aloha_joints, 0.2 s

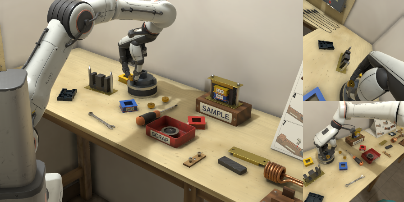R joints 42 37 69 15 83 -112, 640 -338 85, -1 1 -100, 82 57 0, 8, tips 20 45 176, 23 86 178, 9 62 96, -14 57 86, -30 57 77. Torso joints 371. Base. Camera -1066 -262 799, 90 -8 -43, -8 -100 1
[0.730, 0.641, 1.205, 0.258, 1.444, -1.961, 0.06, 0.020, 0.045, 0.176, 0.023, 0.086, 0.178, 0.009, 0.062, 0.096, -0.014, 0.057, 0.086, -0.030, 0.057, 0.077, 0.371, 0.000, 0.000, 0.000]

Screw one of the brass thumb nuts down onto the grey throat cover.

[0.716, 0.493, 1.436, 0.387, 1.095, -1.636, 0.00, 0.023, 0.057, 0.173, 0.024, 0.074, 0.175, 0.009, 0.062, 0.092, -0.014, 0.058, 0.082, -0.030, 0.058, 0.075, 0.371, 0.000, 0.000, 0.000]
